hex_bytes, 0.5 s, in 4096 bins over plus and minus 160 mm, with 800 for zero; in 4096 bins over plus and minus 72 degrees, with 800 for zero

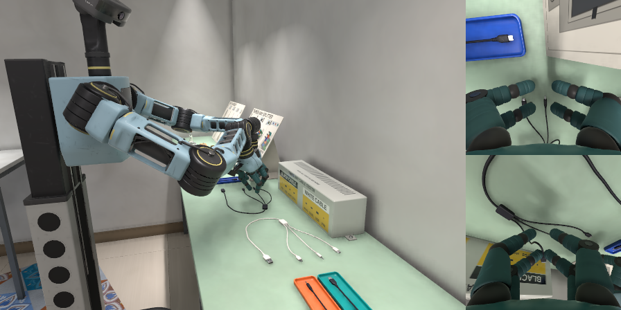R 72 372 1015, 27 93 27, -67 -2 74, 19, tips 19 -18 131, 19 17 131, -19 8 129, -19 -8 129. L 61 405 1172, 0 100 0, 99 0 13, 20, tips 19 18 109, 19 -18 109, -19 -18 109, -19 18 109. Base. Camera 430, -1 25 97, 100 3 0

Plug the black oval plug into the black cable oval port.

77B4F88BA8F181DA4FD428008008008008008008008008008008008007FC8007FF800800800D2A800800800800800800800800800800800800800800800
